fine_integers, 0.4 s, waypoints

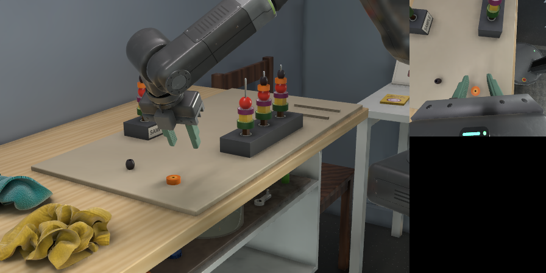R 384 437 93, 25 -44 -86, -87 -50 0, 41. Base. Camera -524 1080 461, 75 -58 -31, -62 -79 -3
38402,43677,9334,24208,-14037,6565,4135,0,0,0

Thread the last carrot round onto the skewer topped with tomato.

37840,46957,7454,24355,-14017,6508,4135,-6,18,1
